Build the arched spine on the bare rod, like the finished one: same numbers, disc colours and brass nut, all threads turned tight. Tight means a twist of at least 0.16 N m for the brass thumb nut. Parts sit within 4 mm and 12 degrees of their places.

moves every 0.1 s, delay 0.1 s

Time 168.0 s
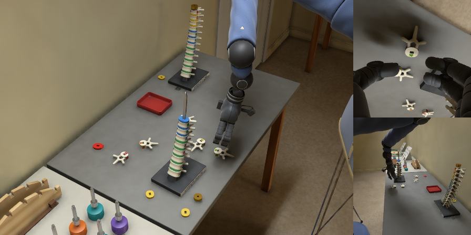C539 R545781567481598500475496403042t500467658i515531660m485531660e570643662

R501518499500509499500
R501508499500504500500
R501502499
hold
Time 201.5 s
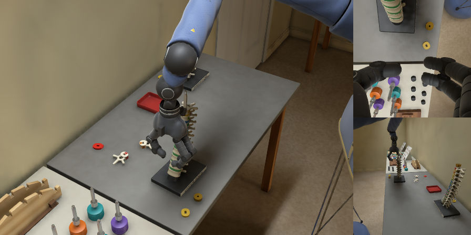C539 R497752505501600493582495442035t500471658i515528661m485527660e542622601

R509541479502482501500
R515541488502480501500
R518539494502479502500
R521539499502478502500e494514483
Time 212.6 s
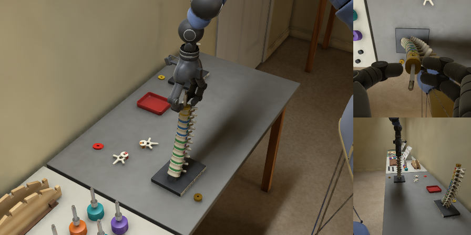C539 R510725545495600491561510578030t500473659i515525660m485525660e574593633

R501490500t500498500i500502500m500502500
R501480501
R498469505i500502500
R492465510500502500500t500497500i500503500m500503500e514486503
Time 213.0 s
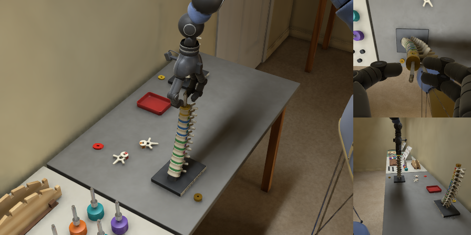C539 R510720545495600491561510578033t500472659i515527660m485527660e576591634

R475475520500505500500
R459493530501508500500e492515508
R457509532501517499500e482531512
R462518529501526499500
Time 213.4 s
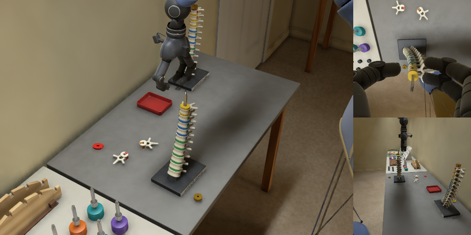C539 R497712556495600492569509572038t500469659i515529660m485529660e579590636

R470523524501532500500
R477526519502536500500
R481528516502538500500
R483530513501538500500e482525498
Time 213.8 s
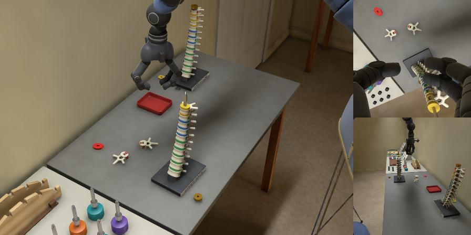C539 R484723567494600496595507529038t500469659i515529660m485530660e571602638

R485531512501537500500
R487530511501537500500
R487531510500537500500
R489533510500537499500
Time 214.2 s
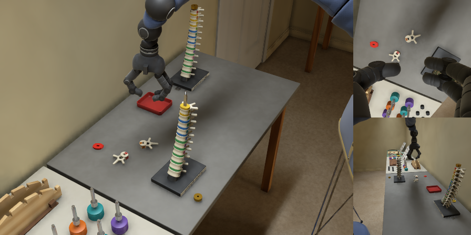C539 R477737573495600500596505473038t500469659i515529660m485530660e563613638

R490535509500537499500e484532499
R491536507499537500500e485532499
R492538506499537500500
R494541505499537500500
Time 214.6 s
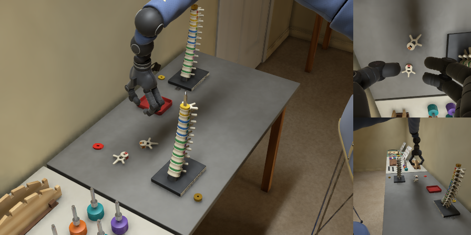C539 R472754578498600502566503425038t500469659i515529660m485530660e557627638

R496543504499535500500
R499543501499533500500
R500543500499532500500e491538501
R500543499499531500500e492536500
